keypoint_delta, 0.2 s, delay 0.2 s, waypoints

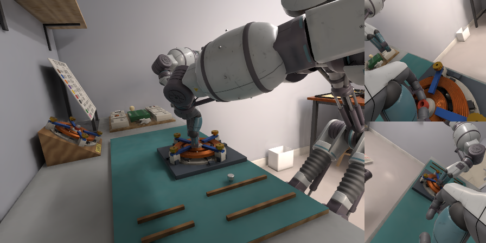R -43 189 982, 1 100 0, 34 0 -94, 17, tips 24 32 133, 25 84 135, 9 54 92. L 24 258 671, 0 100 4, -5 4 -100, 4, tips 23 -39 132, 27 -73 135, 9 -55 79. Base. Camera 313, -2 25 97, 100 9 0

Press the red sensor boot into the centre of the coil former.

R500500500500500495497500504t499501500i500500500m500500499 L500512501499500501499501492t504480491i504520489 B500500500
